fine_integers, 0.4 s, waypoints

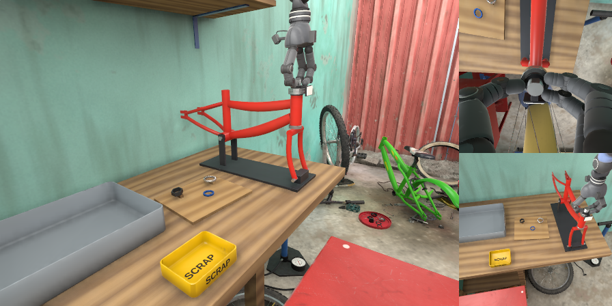R 685 -177 1101, 0 0 -100, -32 -95 0, 27, tips 0 -28 158, 15 22 160, -15 21 160. Base. Camera 586 673 1169, 35 -88 -32, -93 -35 -4
68503,-17719,110132,30953,-5144,-4,2695,0,-2786,15820,1517,2224,16001,-1517,2095,16022,0,0,0

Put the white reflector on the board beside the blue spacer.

68544,-17596,110459,30958,-5144,4,1158,0,-2079,15585,1517,1633,15785,-1517,1566,15805,1,5,-3
